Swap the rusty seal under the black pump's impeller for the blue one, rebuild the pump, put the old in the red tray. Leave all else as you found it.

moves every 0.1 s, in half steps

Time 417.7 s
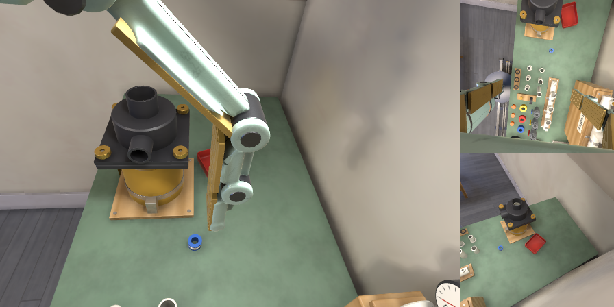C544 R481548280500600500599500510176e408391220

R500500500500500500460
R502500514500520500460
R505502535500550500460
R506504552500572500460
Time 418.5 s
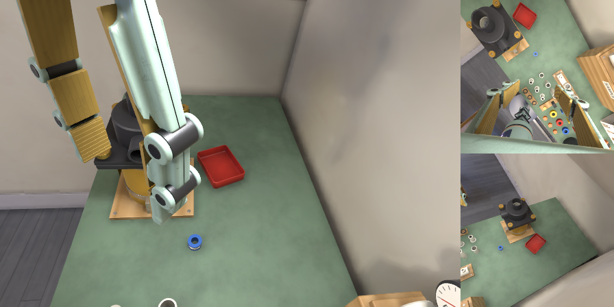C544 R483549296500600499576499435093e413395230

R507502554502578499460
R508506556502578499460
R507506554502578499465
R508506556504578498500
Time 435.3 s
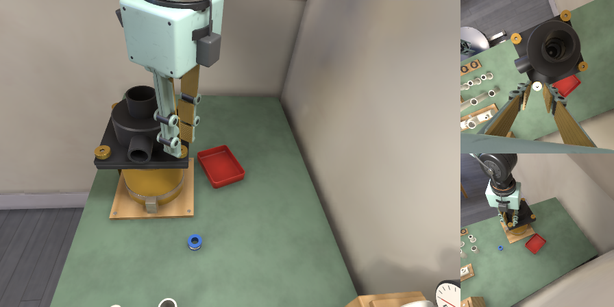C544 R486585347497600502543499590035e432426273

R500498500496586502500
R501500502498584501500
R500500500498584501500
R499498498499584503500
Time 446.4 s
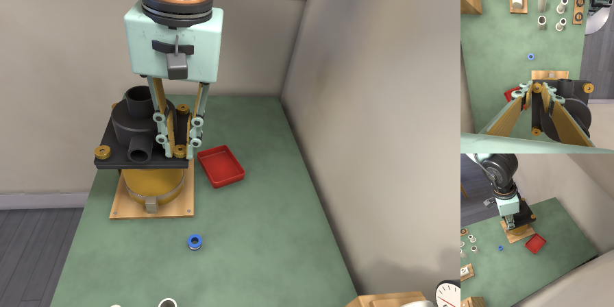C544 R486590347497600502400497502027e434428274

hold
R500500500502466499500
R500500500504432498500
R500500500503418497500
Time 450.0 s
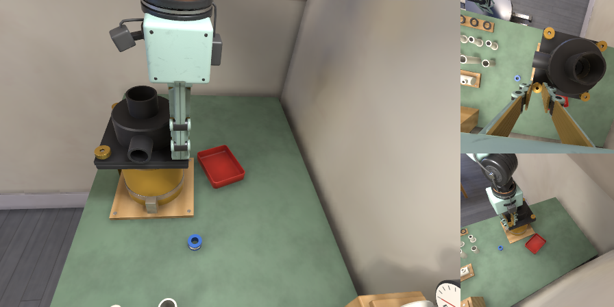C544 R486589347497600502482497598027e434428274

R500500500
hold
R500490500
R500476500
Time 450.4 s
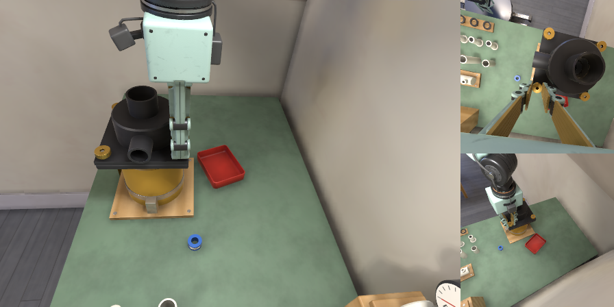C544 R486588347497600503483497598027e433427273

R500462496500508500500
R498456486497520499500
R496472467498536501500
R493498446498548501500
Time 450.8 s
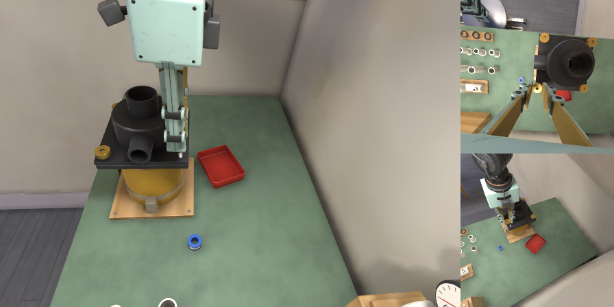C544 R486581344498600502496498600027e431423269

R491532427498560501500
R491552416496570502500
R489566413495576502500
R490574415494578501500
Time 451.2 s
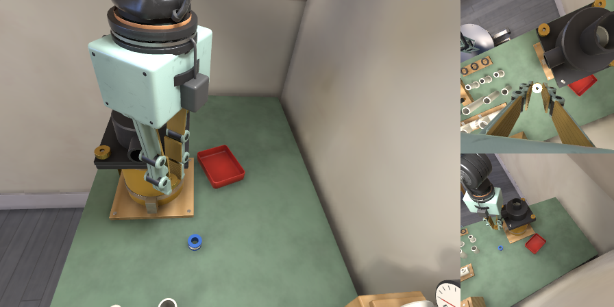C544 R484592325498600503550499587027e433420264

R488578420494578501500
R489582428496578500500
R493588440496578500500
R495596450496578500500
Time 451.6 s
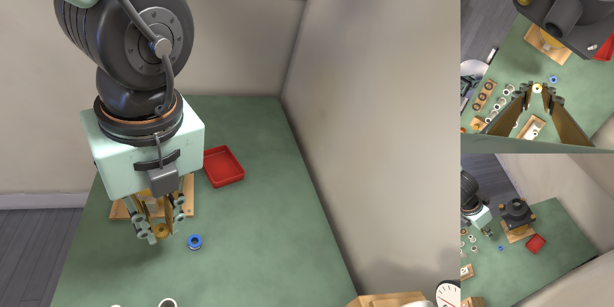C544 R482607313499600502585500552027e439424264

R495604465496580500500
R496608477497578499500
R498598486499568498500
R499584494498554496500
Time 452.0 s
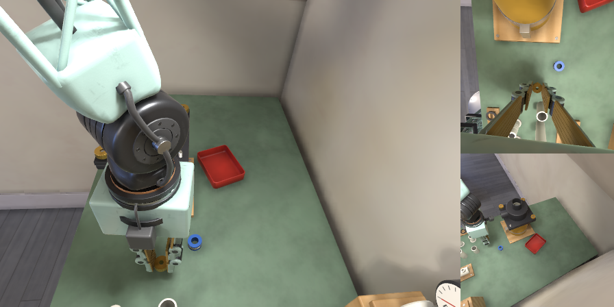C544 R481632307499600500600501496027e449437272

R499560498499534498500
R500544500
R502526499502504499500
R500512500
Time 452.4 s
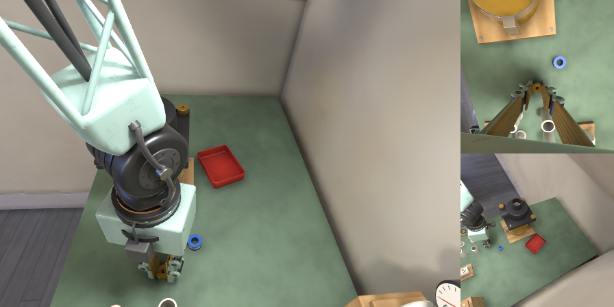C544 R481639307500600500599500484027e453444277

hold
hold
R500502500500498500517
hold
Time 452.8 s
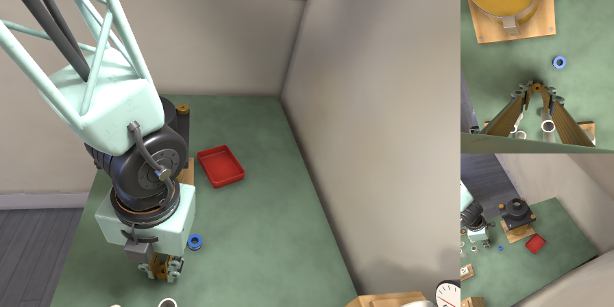C544 R481639307500600500599500485027e453444277

R500502500500500500500
R500502500
hold
hold
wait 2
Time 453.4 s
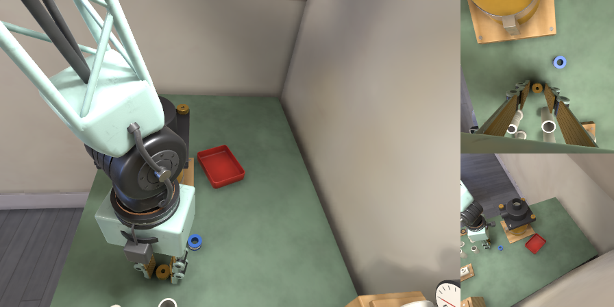C544 R481640307500600500599500485044e453445277

R500472500500508500500
R500444500500520500492
R500414500502544499500
R500406500500566500500
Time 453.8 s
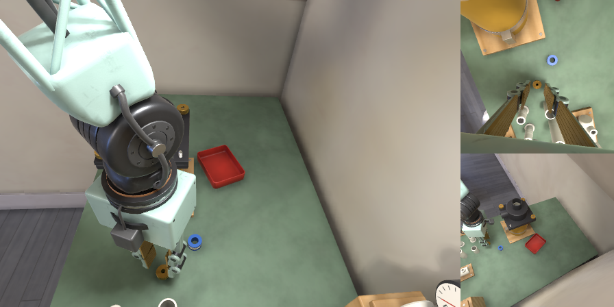C544 R481628307501600501593500464036e448437272

R498398501500578500500
R496396502500580500500
R495398504499580503500
R495396504499580503500
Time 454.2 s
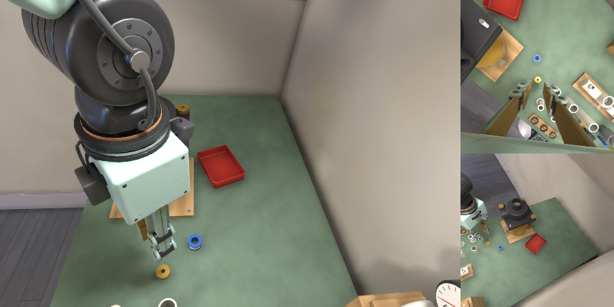C544 R480606307501600501559500419036e438422262

R494398507499578503500
R493396508501580502500
R490398511501580502500
R487398515501580502500
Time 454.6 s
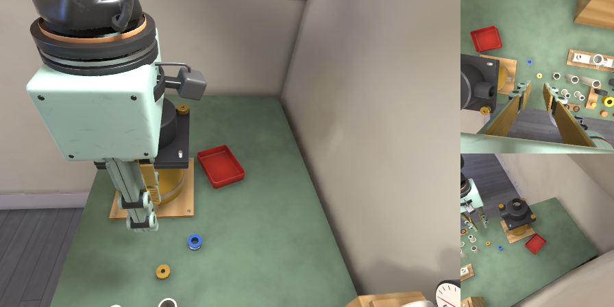C544 R479584309502600502505502400036e427411253

R483400521501578502500
R479404527501578502500
R469420534499576503500
R460436547500572504500
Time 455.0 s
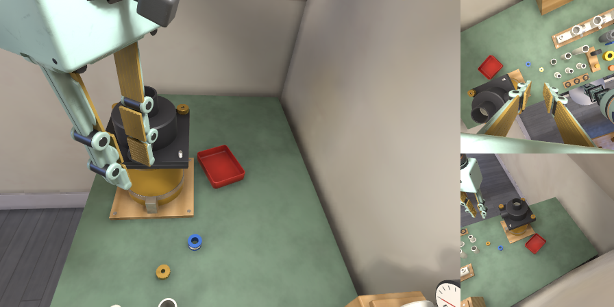C544 R474566315502600502451502413036e417403246

R449460558502570504500
R442480566501570502500
R439498569501570502500
R440506571503568503500
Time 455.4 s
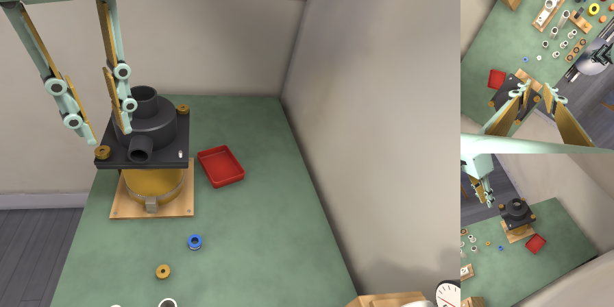C544 R462562328503600501415503447036e410402250

R443518568503568503500
R445536562503570503500
R449556558505574502500
R462576543505576502500
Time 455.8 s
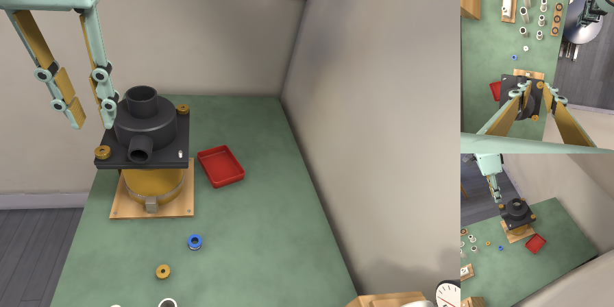C544 R452570341503600501400503496036e407407261

R475586527505570502500
R489586514505550502500
R495572504505528502500
R499558498
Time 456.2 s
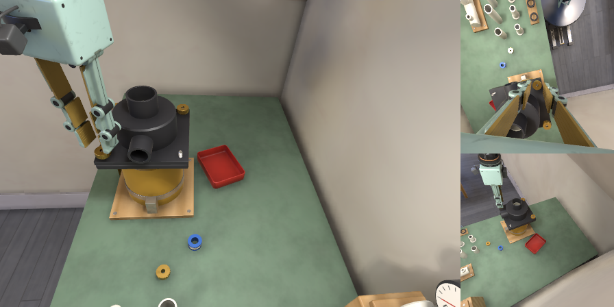C544 R449586343502600502404502528036e409414271

R502542499503504501500
R502522499
hold
hold
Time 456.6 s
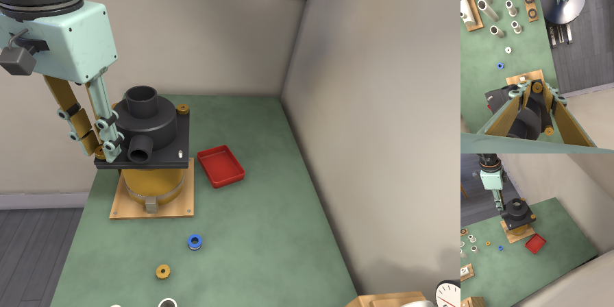C544 R449590343502600503404501529036e411416273

hold
R500500500500498500464
hold
R500500500500500500500
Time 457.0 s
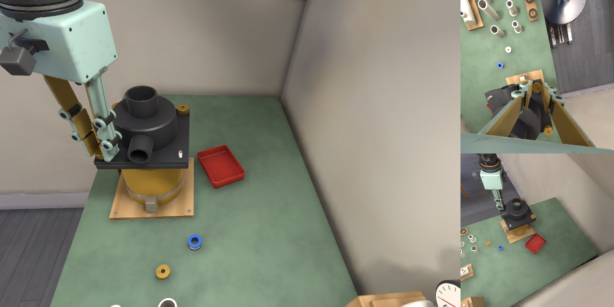C544 R449590343502600503404501528027e411416273

hold
hold
hold
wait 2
R500500500499466498500
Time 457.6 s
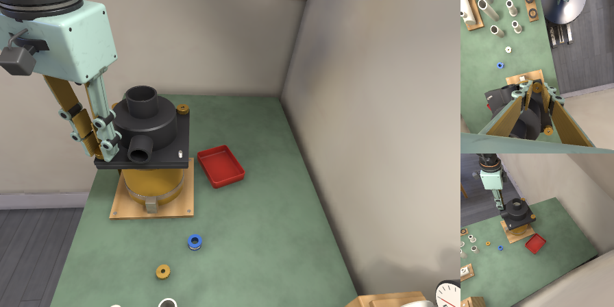C544 R449590343502600503404501526026e411416273

R500500500499432498500
R500500500498416496500
R500500500498416496500
R500500500498416496500
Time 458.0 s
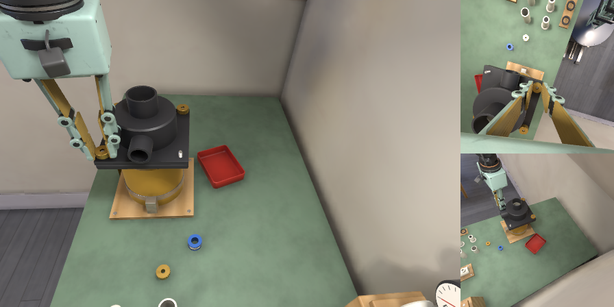C544 R449590343501600503405502468026e411416273

R500500500498416496500
R500500500498416495500
R500500500498414495500
R500500500498416496500
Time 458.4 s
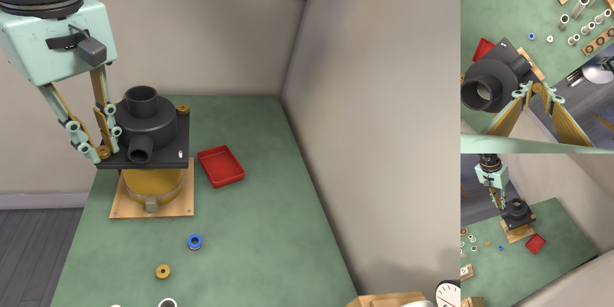C544 R449590343502600502441503419026e411416273

R500500500499416498500
R500500500499416498500
R500500500498414496500
R499500498498416496500
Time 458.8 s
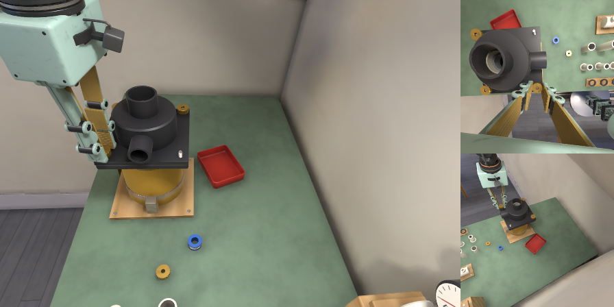C544 R449590343502600503498503400026e411416273

R499500498498416496500
R499500498498416496500
R500500500497416499500
R500500500497416497500
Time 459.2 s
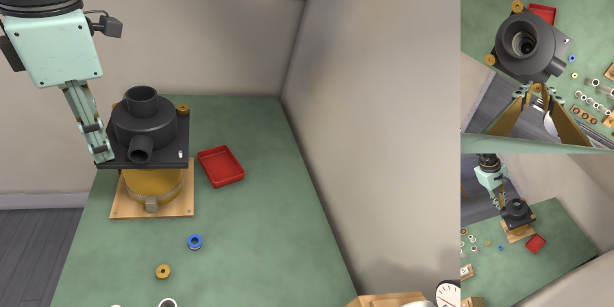C544 R449590343502600503555502417026e411416273

R500500500497414497500
R499500498498414496500
R499500498497416497500
R499500498497416497500
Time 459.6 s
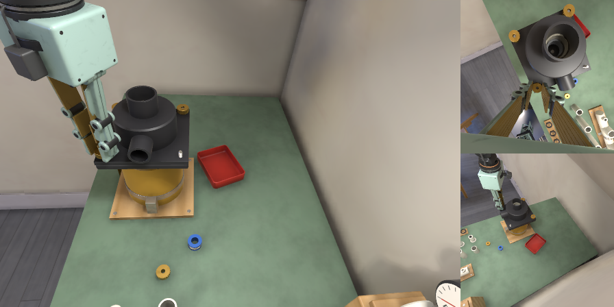C544 R449590343501600503593500464026e412416273

R499500498496416495500
R499500498498416495500
R499500498498414495500
R499500498498414496500
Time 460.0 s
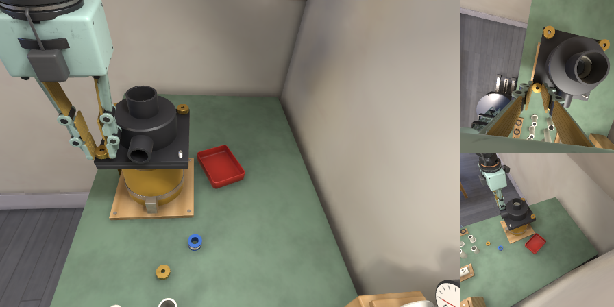C544 R449590343501600503597498524026e411416273

R500500500498416496500
R500500500498416495500
R500500500498416495500
R499500498498416496500
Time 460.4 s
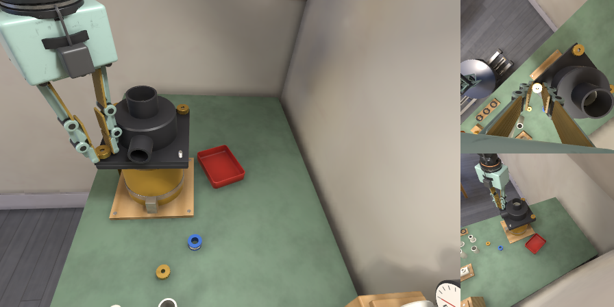C544 R449590343502600502566497575026e411416273

R499500498499416498500
R499500498499416498500
R500500500498416496500
R500500500498416496500
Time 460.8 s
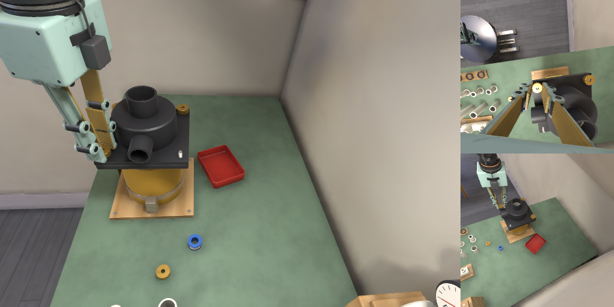C544 R449590343502600502511497599026e411416273

R500500500498416496500
R500500500499416498500
R500500500499416498500
R500500500498416496500
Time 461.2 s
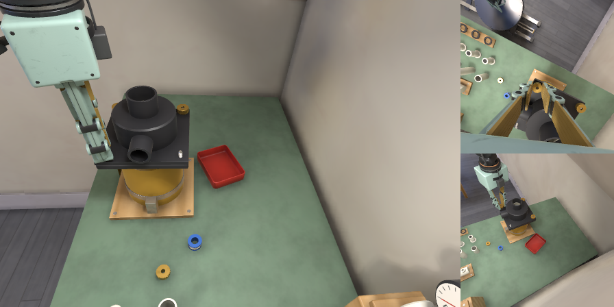C544 R449590343502600503452498588026e411416273

R500500500498416496500
R500500500497436497500
R500500500497468499500
hold
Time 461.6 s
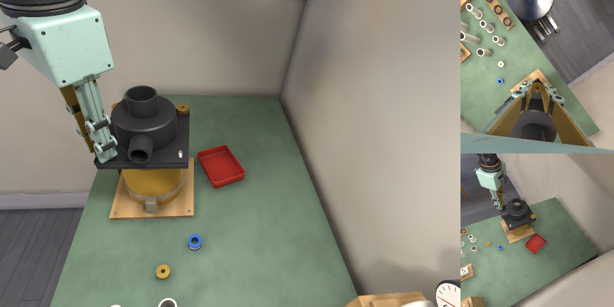C544 R449590343502600503424499565026e411416273

hold
R500500500499500498510
R500500500500500500509
hold
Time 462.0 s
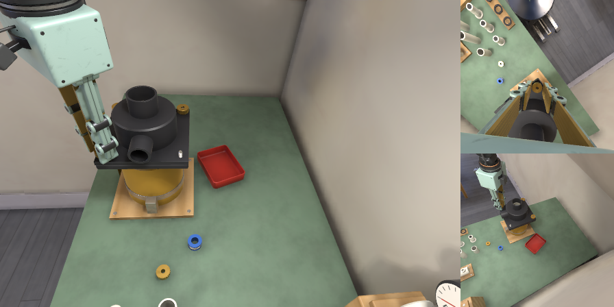C544 R449590343502600503424500564033e411416273

hold
hold
R500492500500522500500
R500480500500556500500
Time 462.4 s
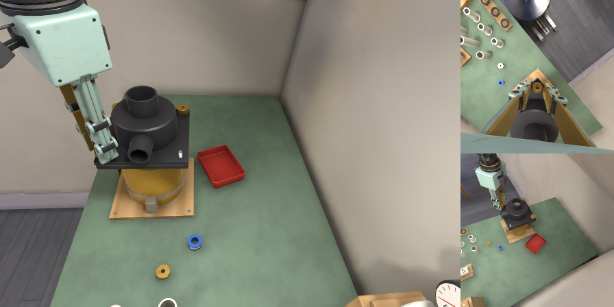C544 R449589343502600503431499572035e411416273

R500472500501580502500
R500476500501586502500
R502486499502586504500
R500496500502586504500
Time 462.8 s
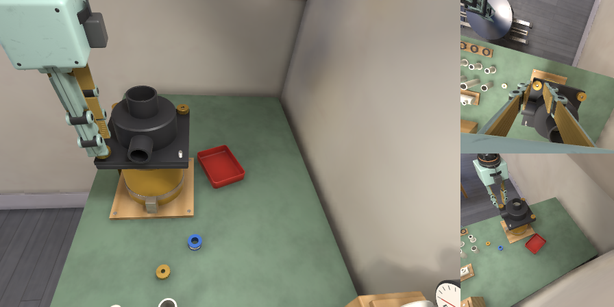C544 R449585343502600503486498599035e410414270

R500500500501586502500
R500502500501586502500
R500500500503586501500
R502500499503586501500
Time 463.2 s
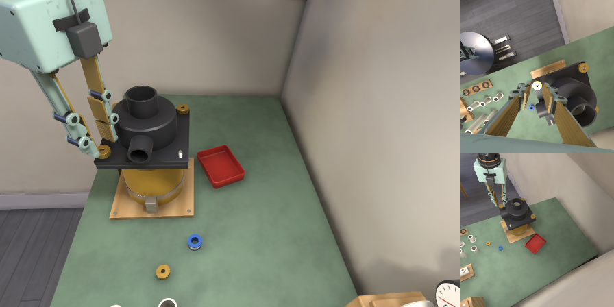C544 R450585343502600503546496589035e410414270

R498500501502586504500
R498500501502586504500
R500500500501586502500
R500500500503586501500
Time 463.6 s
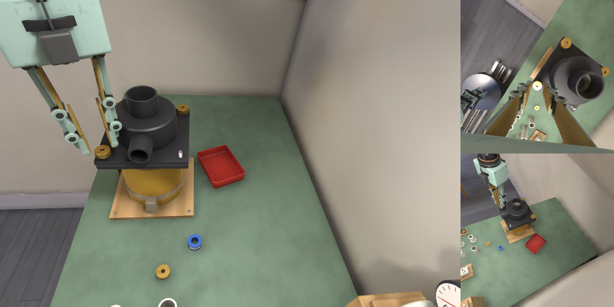C544 R449585343502600503589497545035e410414270

R500500500503586501500
R502500499502586504500
R500500500502586504500
R501502502502586504500
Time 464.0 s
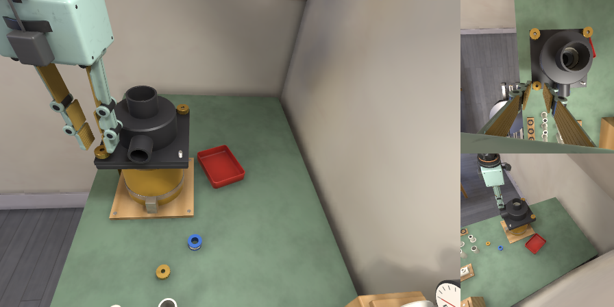C544 R450585343502600503599498485035e410414270

R498500501501586502500
R500498500501586502500
R500500500503586501500
R500504500503586501500
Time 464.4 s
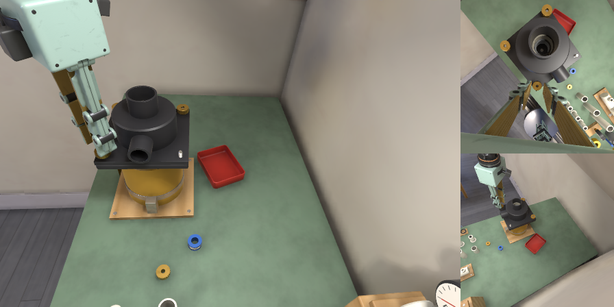C544 R449585343502600503576500436035e410414270

R500510500503586503500
R500518500502586504500
R502524499502586504500
R500524500501570502465
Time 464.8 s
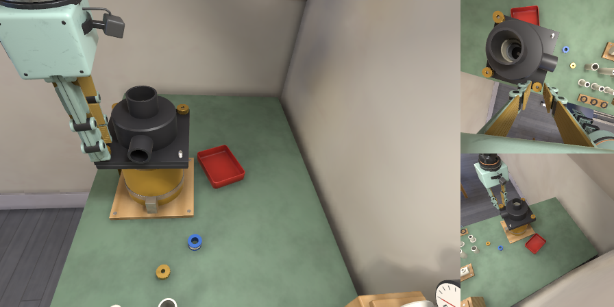C544 R449589343502600503517502402035e411415272

R500514500500538500500
hold
hold
hold
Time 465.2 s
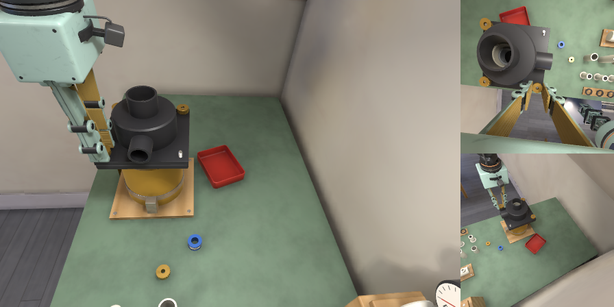C544 R449590343502600502508502400027e411416273

hold
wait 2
R499498498500466500500
R499498498499430498500
R499498498499414498500
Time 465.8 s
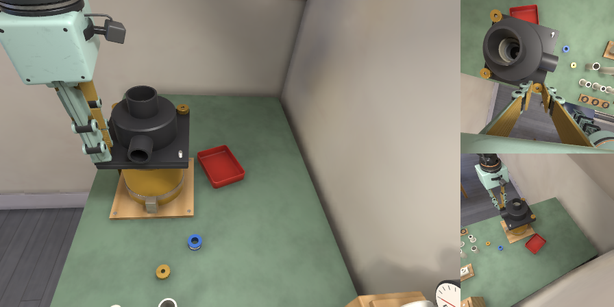C544 R449590343502600503531502405027e411416273

R499498498498414496500
R500498500497414497500
R500498500497414497500
R500498500497414497500
